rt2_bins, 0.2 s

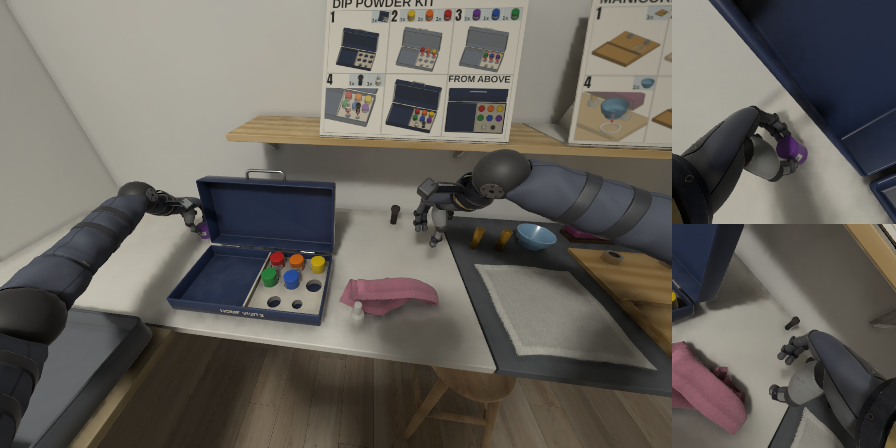R 551 -249 152, 0 0 -100, 100 9 0, 41, tips 15 18 125, 24 75 125, 6 74 125, -10 40 66, -22 39 59. L 773 381 43, 14 -2 -99, -97 19 -14, 32, tips 15 -23 125, 24 -71 125, 6 -70 125, -10 -40 65, -21 -39 59. Base. Head -4 36. Camera 137 -6 496, 80 -6 -59, -7 -100 0

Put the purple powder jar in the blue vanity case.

0 128 128 128 128 128 128 146 128 128 128 128 128 128 128 128 128 128 128 128 128 128 128 127 128 135 128 128 128 210 128 125 128 128 131 128 128 131 128 128 128 127 128 128 127 128 128 128 128 128
